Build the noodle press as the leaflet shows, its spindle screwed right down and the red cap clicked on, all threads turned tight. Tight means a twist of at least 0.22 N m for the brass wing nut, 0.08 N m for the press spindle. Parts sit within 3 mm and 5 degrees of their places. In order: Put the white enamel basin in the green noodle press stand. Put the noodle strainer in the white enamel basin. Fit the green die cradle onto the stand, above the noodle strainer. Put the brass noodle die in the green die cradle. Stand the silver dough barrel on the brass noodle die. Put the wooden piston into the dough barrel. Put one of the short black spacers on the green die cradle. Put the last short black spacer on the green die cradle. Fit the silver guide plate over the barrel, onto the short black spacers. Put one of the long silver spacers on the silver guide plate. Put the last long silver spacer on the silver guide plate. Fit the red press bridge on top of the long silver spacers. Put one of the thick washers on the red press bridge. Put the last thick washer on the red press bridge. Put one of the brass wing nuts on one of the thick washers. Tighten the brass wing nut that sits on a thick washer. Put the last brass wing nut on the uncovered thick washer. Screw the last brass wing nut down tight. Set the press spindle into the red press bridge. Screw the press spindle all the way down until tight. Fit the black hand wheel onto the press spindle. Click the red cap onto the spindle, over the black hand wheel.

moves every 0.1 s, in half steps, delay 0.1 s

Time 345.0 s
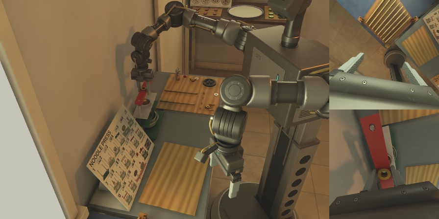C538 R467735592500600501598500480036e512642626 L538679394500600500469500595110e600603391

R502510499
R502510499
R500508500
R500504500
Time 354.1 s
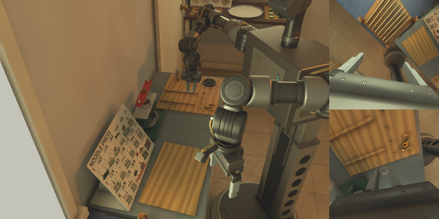C538 R529757621500600500593500464027e555662669 L538679394500600500469500595110e600603391

R413452431
R415452430
R415452430e413464437
R414450428
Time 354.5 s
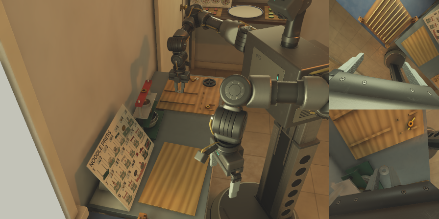C538 R512748607500600500593500464027e536657658 L538679394500600500469500595110e600603391

R413450431
R415452430e432458425
R414452428e437448421
R412454429e440456416
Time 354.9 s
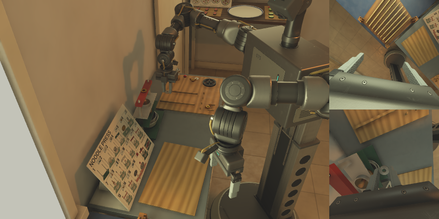C538 R494738593500600500593500464027e522648642 L538679394500600500469500595110e600603391

R414456428e447454413
R414462428e451456407
R412464429e456462403
R418470431
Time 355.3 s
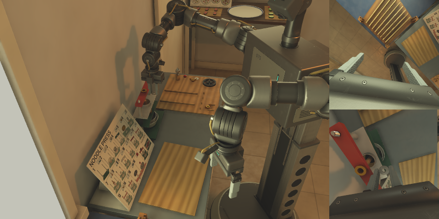C538 R477730579501600500593499464027e511639624 L538679394500600500469500595110e600603391

R427482438
R440494450
R456502464
R474506478
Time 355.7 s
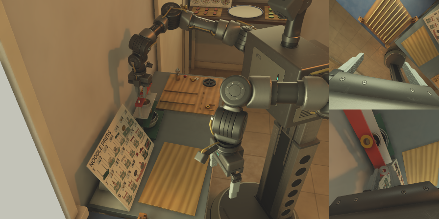C538 R464728568501600500593500464027e505639609 L538679394500600500469500595110e600603390

R487504488
R494502496
hold
hold
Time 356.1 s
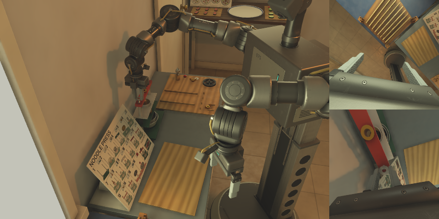C538 R462728567500600500593500464027e505640606 L538679394500600500469500595110e600603390

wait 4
R501502502
R501506502
R500510500
R500512500
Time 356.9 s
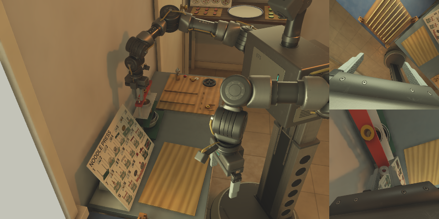C538 R462729567500600500593500464027e505640606 L538679394500600500469500595110e600603390

R500512500
R500510500
R502510499
R502512499
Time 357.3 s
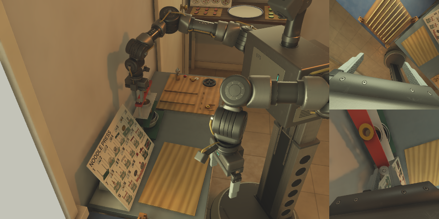C538 R462732567500600500593500464027e504642606 L538679394500600500469500595110e600603390

R500514500
R500512500
R500510500
hold
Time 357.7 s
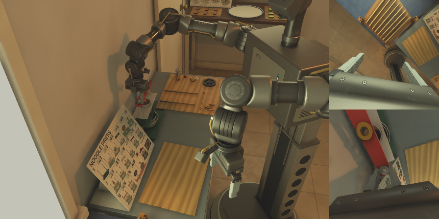C538 R462734567500600500593500464027e504643606 L538679394500600500469500595110e600603390

hold
R500500500
hold
hold
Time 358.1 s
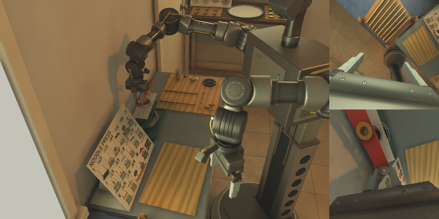C538 R462734567500600500593500464027e504643606 L538679394500600500469500595110e600603390

hold
R500500500500500500513
hold
hold
hold
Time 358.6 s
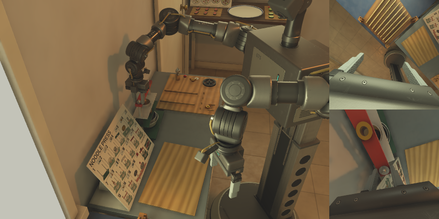C538 R462734567500600500593500464040e504643606 L538679394500600500469500595110e600603390

hold
R500496500
R501490502
R507478508
R515470518
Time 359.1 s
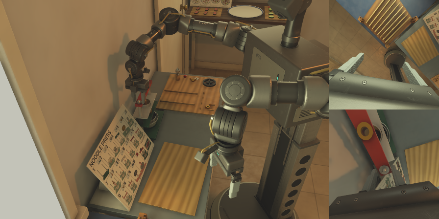C538 R462732567500600500593500464040e504642607 L538679394500600500469500595110e600603390

R527466537
R540470553
R552482572
R560496584
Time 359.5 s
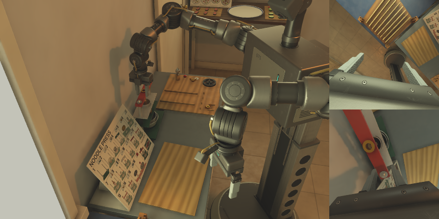C538 R470726577500600500593500464040e509639619 L538679394500600500469500595110e600603390

R564510593e549506599
R565520597e555512597
R565528597e557522592
R564532598e563528591
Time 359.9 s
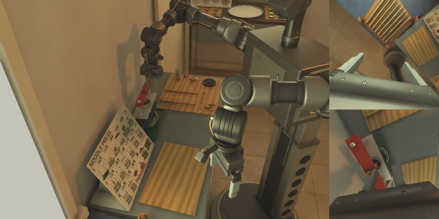C538 R483730596500600500593500464040e520642639 L538679394500600500469500595110e600603391

R561534596
R560538599
R559538597
R557540596
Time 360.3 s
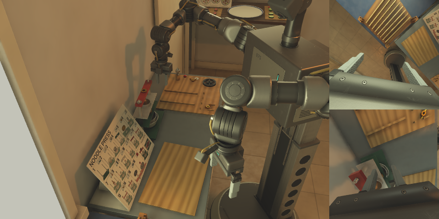C538 R493736613500600500593500464040e531647652 L538679394500600500469500595110e600603390

R557542596
R557544598
R557546596
R557546596
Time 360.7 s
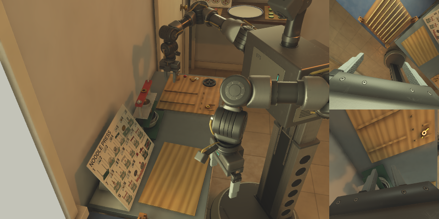C538 R506746635500600500593500464040e552658668 L538679394500600500469500595110e600603390

R555546597
R555544597e581524533
R555544597e578514525
R555544597
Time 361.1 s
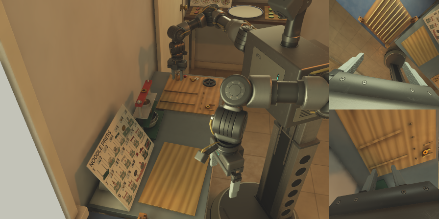C538 R518755654501600500593499464040e569663674 L538679394500600500469500595110e600603390

R552546596
R552546596
R555546597
R555544597501500502503
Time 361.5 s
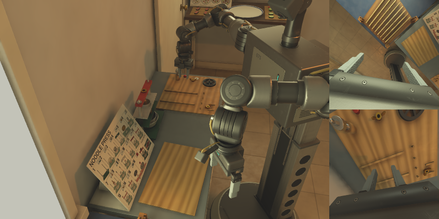C538 R527764671500600500593499464040e578664676 L538679394500600500469500595110e600603390

R555544597e532506505
R557546596e523512504
R554548595e509510501
R551546587e497508499
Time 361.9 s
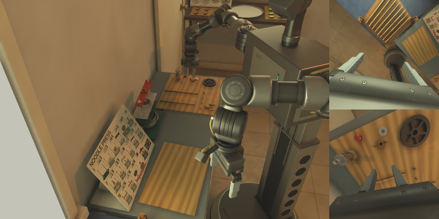C538 R540774692500600499593500464043e585666677 L538679394500600500469500595110e600603391

R535532564e492510501
R522522534
R512514521
R512514519502500499500
